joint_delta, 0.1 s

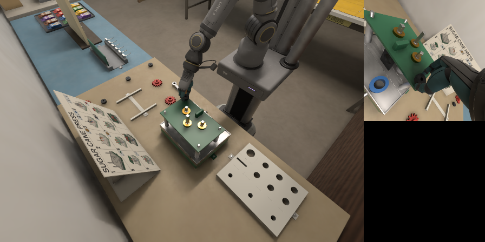R joints 27 12 13 129 -111 -13 90, 459 -51 178, 0 -1 -100, 99 17 0, 13, tips 13 21 104, 13 56 105, 5 38 53. Torso joints 576. Base. Camera 804 285 718, -38 -40 -83, -71 70 -1

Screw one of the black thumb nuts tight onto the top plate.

R501500502501505503496487t502511498i501490498m500500500 B500500500
